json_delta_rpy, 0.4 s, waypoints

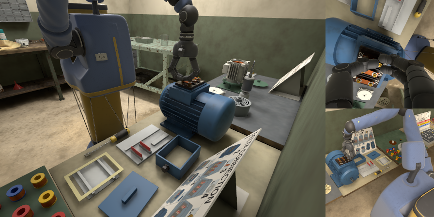R 663 131 265, 0 0 -100, -91 -41 0, 0, tips 0 -13 159, 15 6 158, -15 12 160. Camera 1155 -418 534, -65 57 -51, 65 76 2

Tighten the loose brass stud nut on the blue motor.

{"arm": {"position": {"x": -6.9, "y": 0.0, "z": -1.2}, "rotation": {"roll": -0.3, "pitch": 0.1, "yaw": -44.2}, "thumb": {"thumb_x": 0.0, "thumb_y": 5.1, "thumb_z": -3.1}, "index": {"index_x": 0.0, "index_y": 0.5, "index_z": 0.1}, "middle": {"middle_x": 0.0, "middle_y": -5.8, "middle_z": -2.9}}}
